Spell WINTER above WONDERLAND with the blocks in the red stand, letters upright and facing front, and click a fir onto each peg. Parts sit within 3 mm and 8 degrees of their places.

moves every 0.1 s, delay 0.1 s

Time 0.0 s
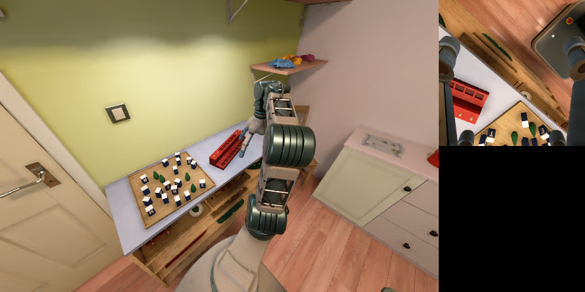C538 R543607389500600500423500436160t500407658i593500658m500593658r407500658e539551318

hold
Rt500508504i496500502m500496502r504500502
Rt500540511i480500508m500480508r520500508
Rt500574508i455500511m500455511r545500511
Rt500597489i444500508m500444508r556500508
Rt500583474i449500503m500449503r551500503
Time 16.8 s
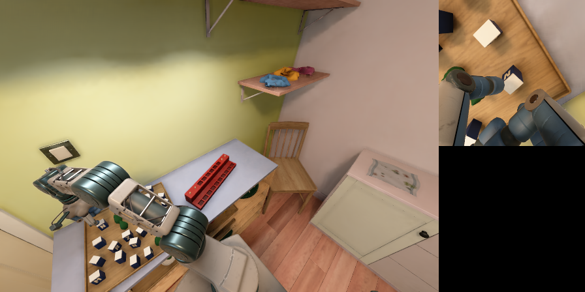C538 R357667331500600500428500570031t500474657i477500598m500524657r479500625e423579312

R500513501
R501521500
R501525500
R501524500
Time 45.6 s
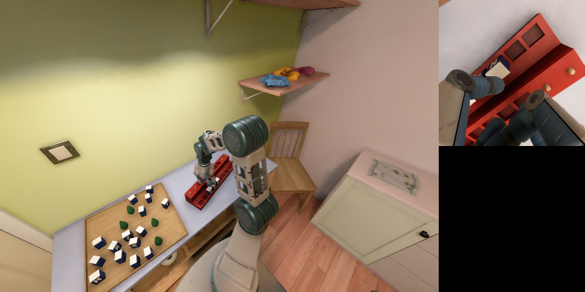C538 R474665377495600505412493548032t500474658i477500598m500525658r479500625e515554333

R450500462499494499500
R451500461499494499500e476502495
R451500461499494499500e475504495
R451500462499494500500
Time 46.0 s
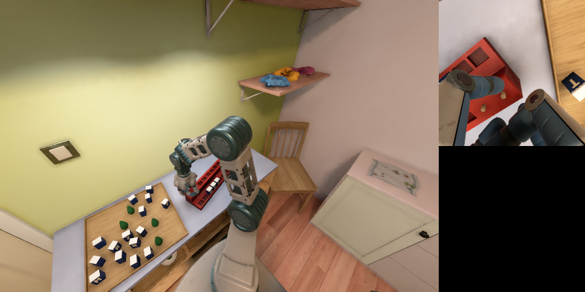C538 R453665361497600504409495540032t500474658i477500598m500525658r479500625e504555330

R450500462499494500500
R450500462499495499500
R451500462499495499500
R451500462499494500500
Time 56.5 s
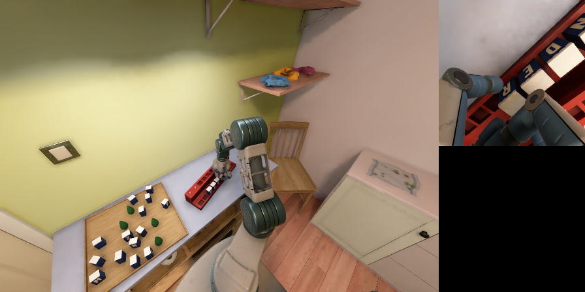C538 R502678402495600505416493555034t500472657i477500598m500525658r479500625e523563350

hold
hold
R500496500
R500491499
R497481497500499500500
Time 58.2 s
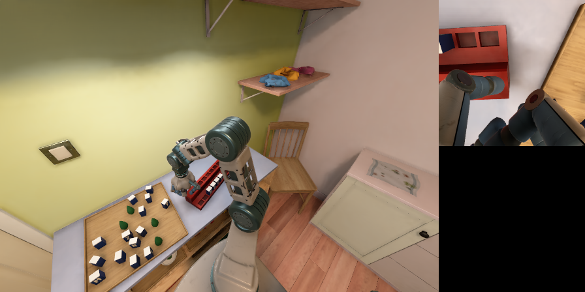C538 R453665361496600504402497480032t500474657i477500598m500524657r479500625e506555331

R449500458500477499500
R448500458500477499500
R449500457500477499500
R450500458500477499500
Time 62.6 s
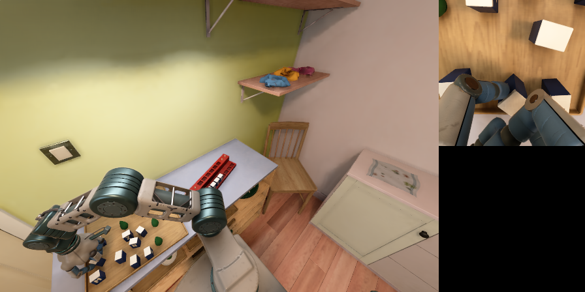C538 R375680296500600500487500401019t500483656i477500598m500521659r479500625e438579306

R501490501
R503479503500501500500
R507468507500504500500
R520462519501511500500e528480512
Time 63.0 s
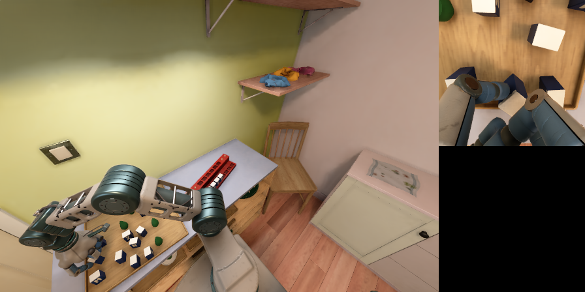C538 R376673297500600500485500401019t500483656i477500598m500521659r479500625e439577306

R533461532501519500500
R543467541501524501500
R547475545502526501500
R549486546502527500500
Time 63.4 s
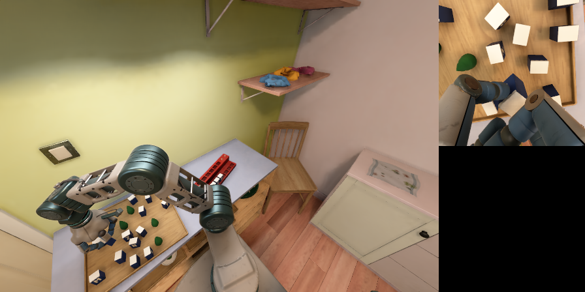C538 R390658311498600502458501409019t500483656i477500598m500521659r479500625e455566313

R549495547502527501500
R548500547502528501500
R548500546501527501500
R548500546501527501500
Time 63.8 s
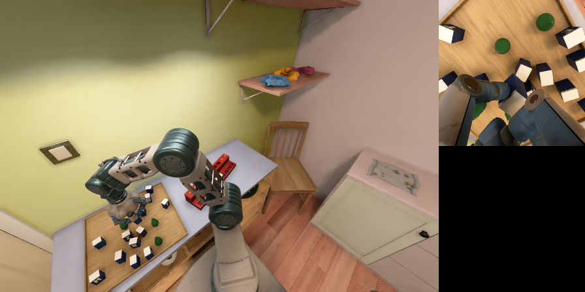C538 R413656333497600506423502437019t500483656i477500598m500521659r479500625e479557322

R548500547502527502500
R548500547502527502500
R548499546502527502500
R548500546502527503500
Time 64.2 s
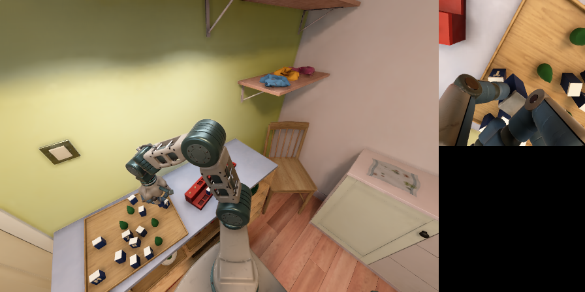C538 R431656351497600509406500467019t500483656i477500598m500521659r479500625e491555326

R548500546502527503500
R548500546501527503500e530500507
R548500546501527503500e528502508
R548500546501527504500
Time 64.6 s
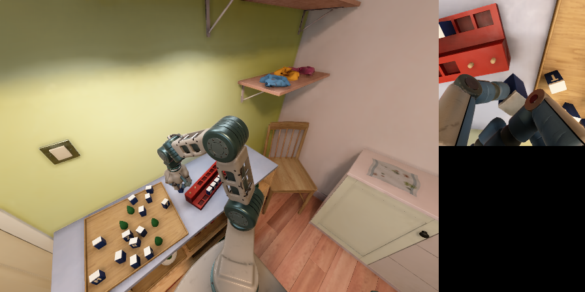C538 R454656373496599512401495512019t500483656i477500598m500521659r479500625e507554330

R547499546502526504500
R543500542502524504500
R538500537501522503500
R528500526501516502500
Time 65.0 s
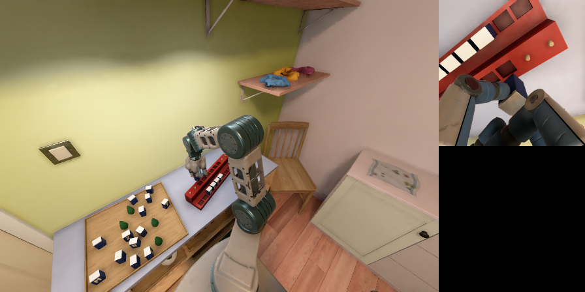C538 R473656391495599515412489546019t500483656i477500598m500521659r479500625e515555333

R516501516501509501500
R506506507
R502510502500501500500
hold
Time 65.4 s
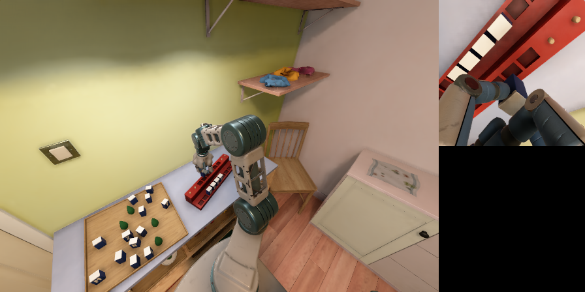C538 R477658395496599516416488553019t500483656i477500598m500521659r479500625e516555335

R500502499
hold
hold
hold
R501502499503499503500
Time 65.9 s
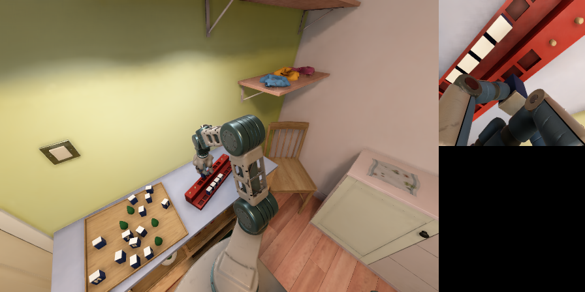C538 R477659395496599516416488553019t500483656i477500598m500521659r479500625e516555336

R502505499505499506500
R502508499503500505500
R501510499501500503500
R500509498
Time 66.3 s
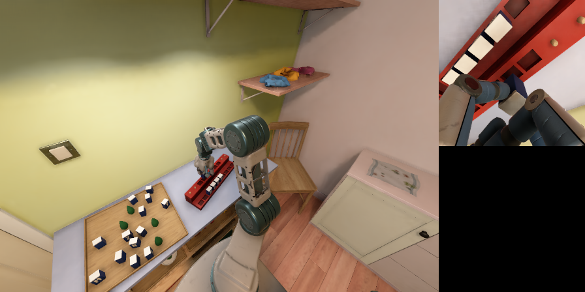C538 R478661395490597520417481552019t500483656i477500598m500521659r479500625e518555335

R501506496
R501505496
R500505497
R500505499499500499500
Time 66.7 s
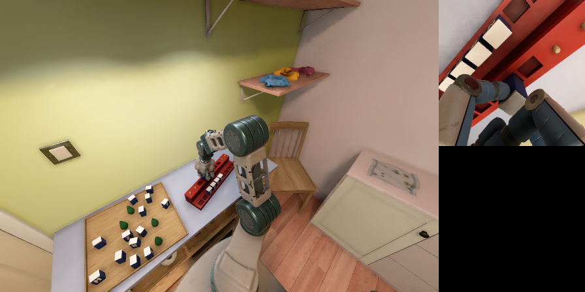C538 R478664394489597520417480552019t500483656i477500598m500521659r479500625e518555335

R500504501497500499500
R499504504492500499500
R499504506489500498500
R500503505
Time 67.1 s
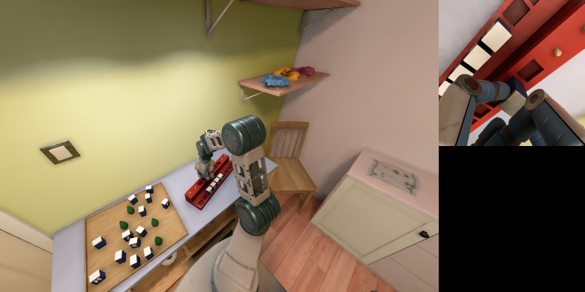C538 R478666394490598515417483553019t500483656i477500598m500521659r479500625e516557338

R500501502497500499500
R500499500
hold
hold
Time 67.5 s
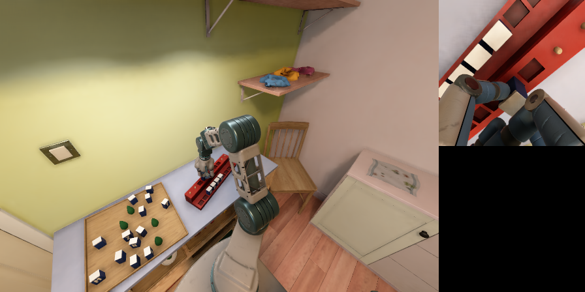C538 R478667395492599508417489554019t500483656i477500598m500521659r479500625e515558342

Rt500489500m500501500
Rt500489499m500501500
Rt500490498m500501500
Rt500497500m500500501
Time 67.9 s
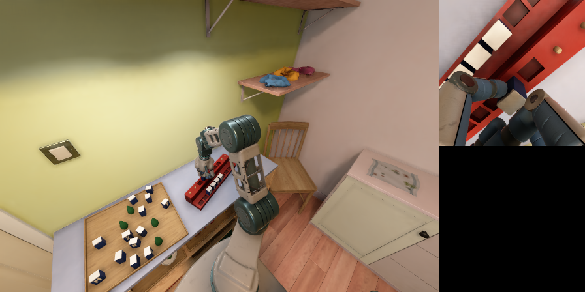C538 R478667395492599508417489554028t500474655i477500598m500522659r479500625e515558342

Rt500502501m500499500
Rt500504502m500499500
Rt500504501
hold
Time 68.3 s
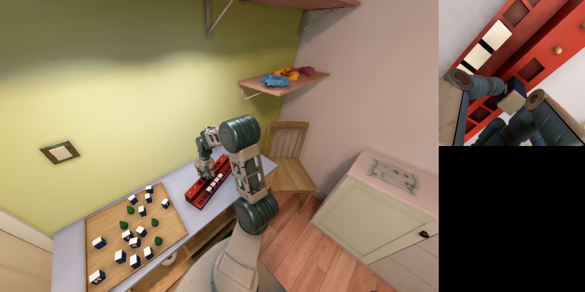C538 R478667395492599508417489554028t500475656i477500598m500522659r479500625e515558342

hold
R500496500
R499491499
R494483493500502500500t500499500m500500499
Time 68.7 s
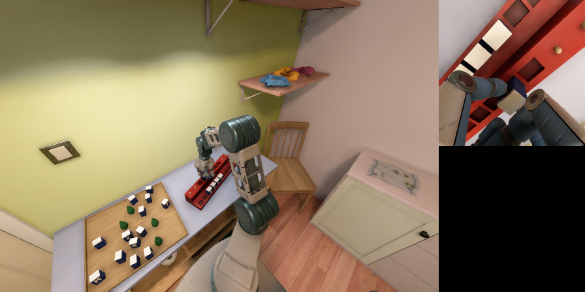C538 R478666395492599508417489554025t500477656i477500598m500522659r479500625e515558341

R486477485500503500500t500498501m500501499
R475480471499506500500m500502499
R465487460498509499500t500498501
R459494454497510499500m500502499
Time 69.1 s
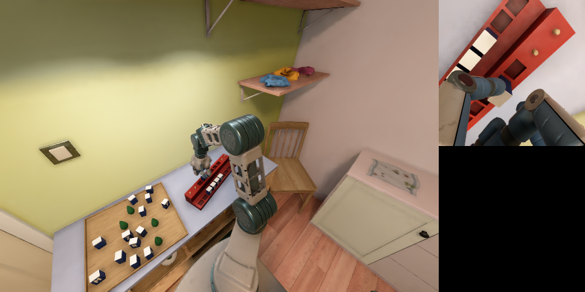C538 R470658386492599508421489560028t500475657i477500598m500523658r479500625e513554333

R457499452497510499500
R457501452497510499500t500499500
R457500452498510499500
R457500452498511499500e479502493
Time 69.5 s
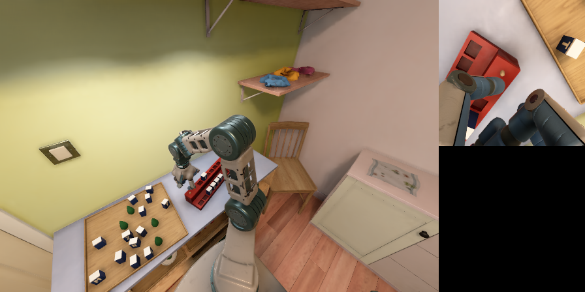C538 R452657366495600506430492571031t500474658i477500598m500524657r479500625e505553328

R458500451498511499500
R459500452497510500500
R457500452497510500500
R457500452498511499500
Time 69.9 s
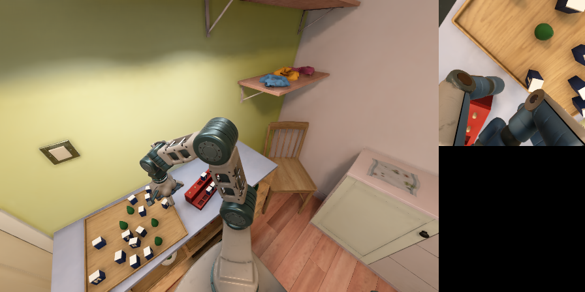C538 R434657345497600504442495581031t500474658i477500598m500524657r479500625e494554325

R457500452498511499500
R458502452498510499500
R460506454498510499500
R465517460499509500500
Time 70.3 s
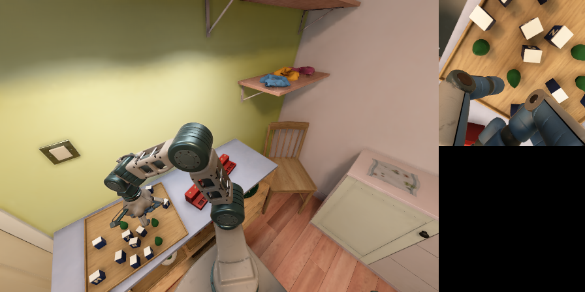C538 R416657325500600502455498589031t500474658i477500598m500524657r479500625e477557320

R471527468499507500500
R482526481499504500500
R492518491
R498508497499501501500
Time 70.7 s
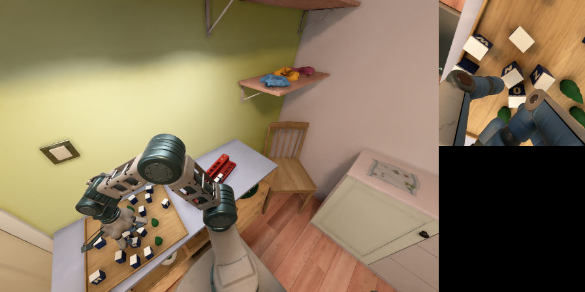C538 R406667313501600501463500593031t500474658i477500598m500524657r479500625e465561316

R500503499
hold
R500500501
hold
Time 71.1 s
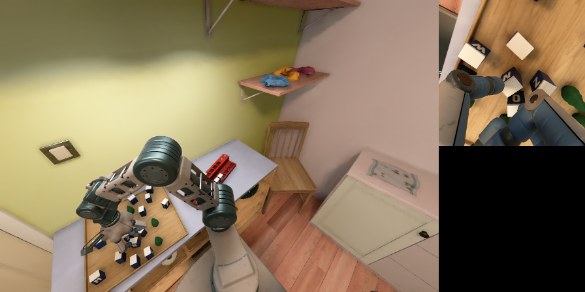C538 R406669312501600500464500593031t500474658i477500598m500524657r479500625e464561316

hold
R500504501
R500509500
R500519500
R500526500
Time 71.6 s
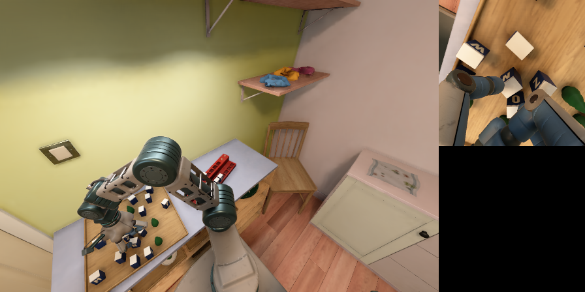C538 R405671312500600500464500593031t500474658i477500598m500524657r479500625e462563316

R500522500
R501513500
R501506500500499501500
hold
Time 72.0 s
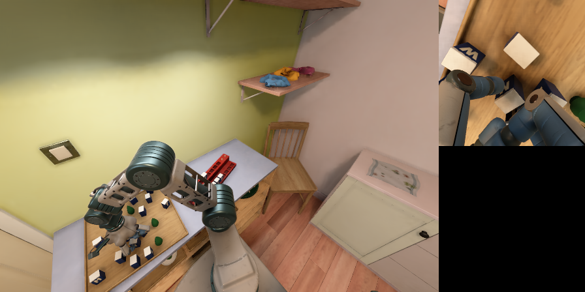C538 R406679312500600500464500593031t500474658i477500598m500524657r479500625e458565316

hold
hold
Rt500506500m500494500
hold
hold
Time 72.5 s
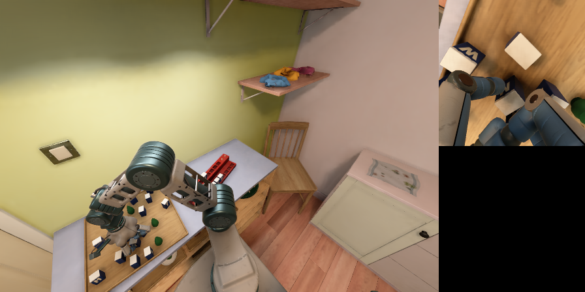C538 R406679312500600500463500593026t500477658i477500598m500522657r479500625e459565316

hold
Rt500503499m500496500
Rt500504499m500495499
Rt500505499m500493499
Rt500505498m500492497
Rt500506498
Rt500506497m500492495
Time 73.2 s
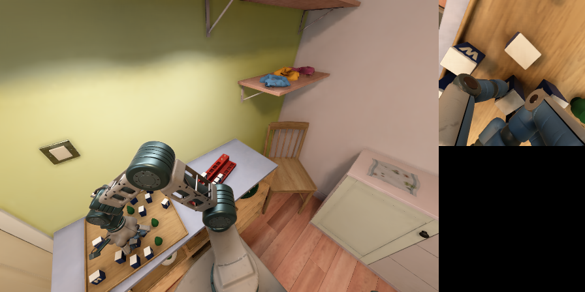C538 R406679312500600500463500593020t500480658i477500598m500519659r479500625e459565316

hold
hold
R500496500
R500490500
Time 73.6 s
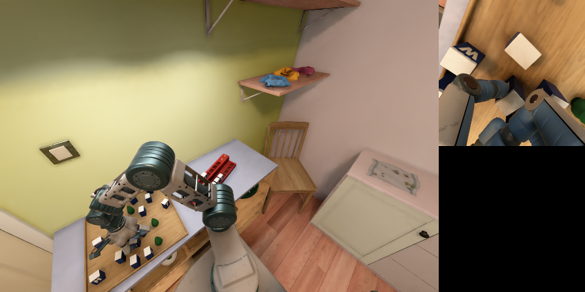C538 R406679312500600500463500593019t500480657i477500598m500519658r479500625e459565316

R500478500
R501467501e518490502
R505460505e524488504
R512458512501498499500e529488506
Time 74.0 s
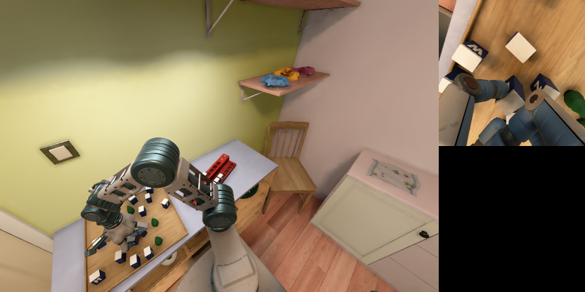C538 R406669313500600500463500593019t500480657i477500598m500519658r479500625e466560317

R524458525501495500500e539485510
R536461537501493500500
R545469545502492499500
R547479547502491499500
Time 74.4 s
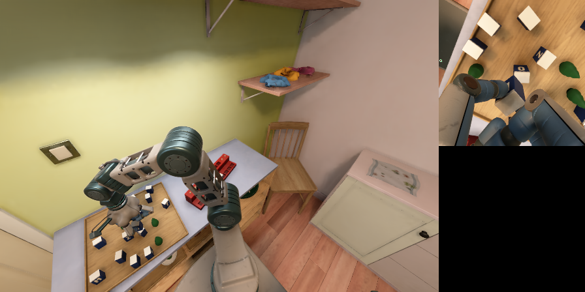C538 R417651325499600502456498590019t500480657i477500598m500519658r479500625e485554321

R547489548502491499500
R547496548502491499500
R547500548502491499500
R547501548502492499500
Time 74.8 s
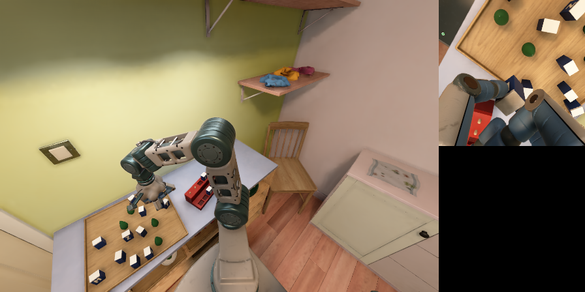C538 R435647342499600504446496584019t500480657i477500598m500519658r479500625e499552324

R547500548502492500500
R546500547502491500500
R546500547503491499500
R546500547503491499500
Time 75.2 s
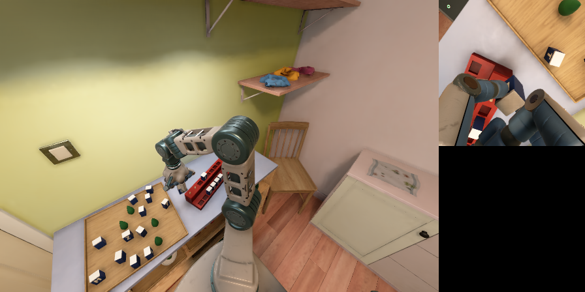C538 R455647363498600506435494576019t500480657i477500598m500519658r479500625e511552325

R547500547503491499500
R547500548502491499500
R546500548502491499500e514505514
R546500547503491499500
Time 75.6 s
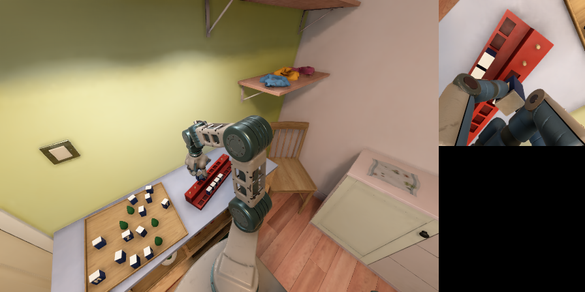C538 R475647383498600509426493567019t500480657i477500598m500519658r479500625e518552328

R547499547503491499500
R546500547503491499500
R546502548503491499500
R546504547503492499500
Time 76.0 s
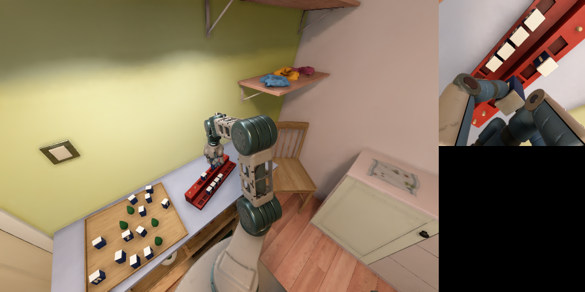C538 R497648406498599512417492555019t500480657i477500598m500519658r479500625e525556338

R542516543502492499500
R536531538502493499500
R526544527502495499500
R515547516502497499500
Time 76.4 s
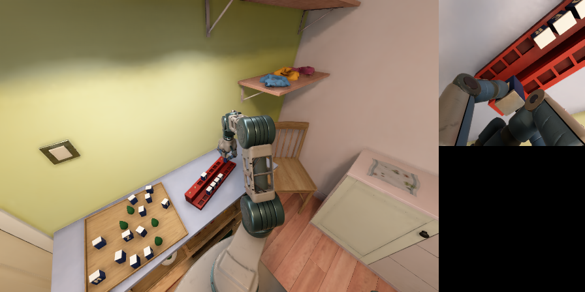C538 R514657423497599513411491545019t500480657i477500598m500519658r479500625e528563351

R505536506
R500521501
hold
R498502499
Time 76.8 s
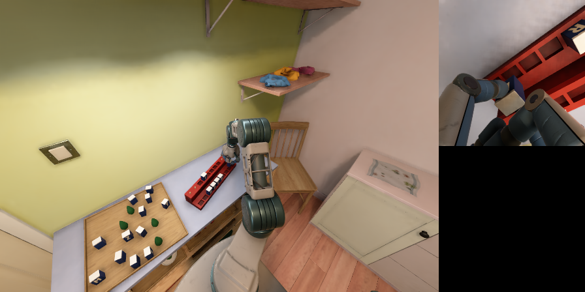C538 R517669426498599514410491543019t500480657i477500598m500519658r479500625e528567356

hold
hold
R500500500
R500501501
R500504501
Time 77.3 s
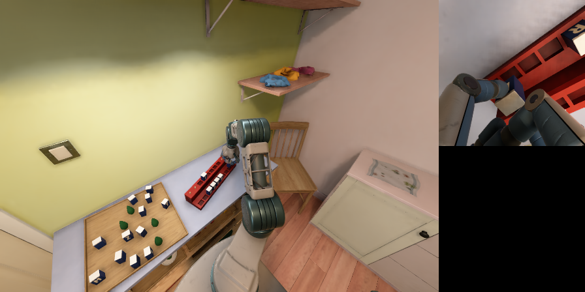C538 R517670426498599515410491543019t500480657i477500598m500519658r479500625e528567356

R500507501
R500509500
R500509499
R500508497e503504500
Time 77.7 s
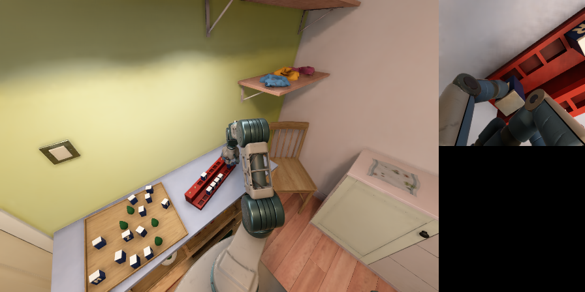C538 R517673426498599515410491543019t500480657i477500598m500519658r479500625e528568358

R500506496
R501504496
R500505497499500500500
R499505499498500500500
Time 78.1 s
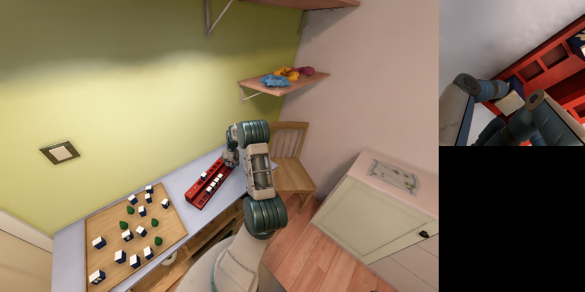C538 R517676425498599515410491543019t500480657i477500598m500519658r479500625e529569358

R500504502496500501500
R501504505493500503500
R502503505494500503500
R501501503
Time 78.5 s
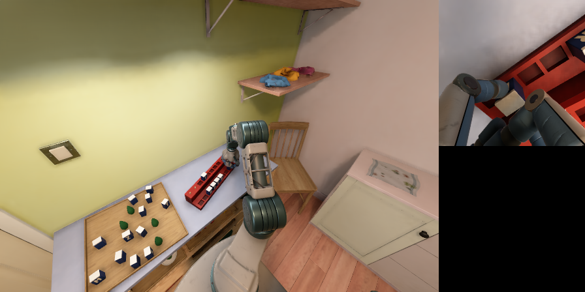C538 R517678426495600507411493544019t500481657i477500598m500519658r479500625e529573362

hold
hold
hold
Rt500492500m500506500
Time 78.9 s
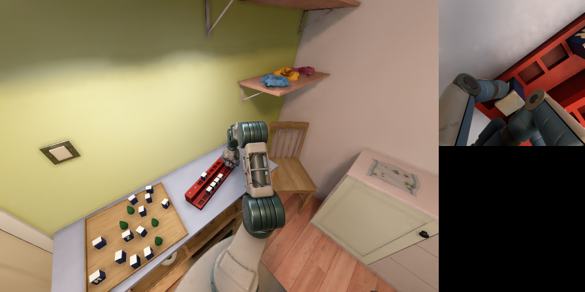C538 R517678426495600506411492544019t500481657i477500598m500519658r479500625e529573362

Rt500488499m500507499
Rt500489498
Rt500495500m500504500
Rt500502501m500500501
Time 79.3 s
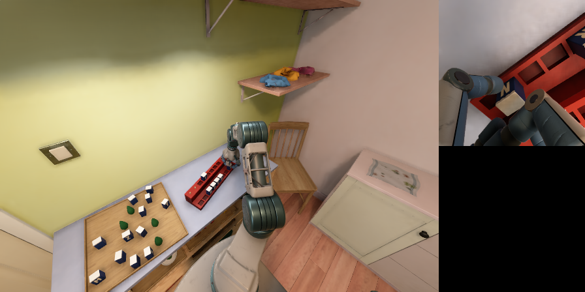C538 R517678426495600506411492544036t500470656i477500598m500525657r479500625e529573362

Rt500504502
Rm500498500
Rt500502500
hold
